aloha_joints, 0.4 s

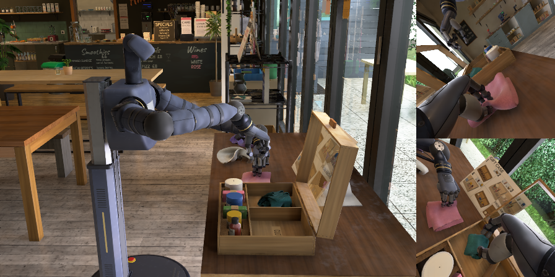R joints 105 61 -102 106 86 -53 18, 563 -238 204, 1 0 -100, 87 50 1, 27, tips 15 26 124, 23 68 125, 6 67 125, -10 40 66, -22 40 59. L joints 59 21 -64 65 111 -60 -70, 579 -19 44, -1 -36 -93, 3 93 -36, 5, tips 12 -31 125, 25 -51 125, 3 -51 126, -10 -40 58, -21 -40 52. Torso joints 679. Base. Camera 470 -1740 743, -6 95 -30, 100 6 -2
[1.024, 0.359, -1.115, 1.131, 1.940, -1.041, -1.223, 0.05, 0.012, -0.031, 0.125, 0.025, -0.051, 0.125, 0.003, -0.051, 0.126, -0.010, -0.040, 0.058, -0.021, -0.040, 0.052, 1.829, 1.068, -1.774, 1.852, 1.503, -0.932, 0.312, 0.28, 0.015, 0.026, 0.124, 0.023, 0.068, 0.125, 0.006, 0.067, 0.125, -0.010, 0.040, 0.066, -0.022, 0.040, 0.059, 0.679, 0.000, 0.000, 0.000]

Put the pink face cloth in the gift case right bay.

[1.098, 0.341, -1.150, 1.174, 1.932, -1.025, -1.114, 0.00, 0.017, -0.058, 0.116, 0.021, -0.041, 0.121, 0.006, -0.040, 0.120, -0.010, -0.041, 0.057, -0.021, -0.041, 0.052, 1.830, 1.068, -1.773, 1.852, 1.505, -0.933, 0.311, 0.28, 0.015, 0.026, 0.124, 0.024, 0.068, 0.125, 0.006, 0.067, 0.125, -0.010, 0.040, 0.066, -0.022, 0.040, 0.059, 0.678, 0.000, 0.000, 0.000]
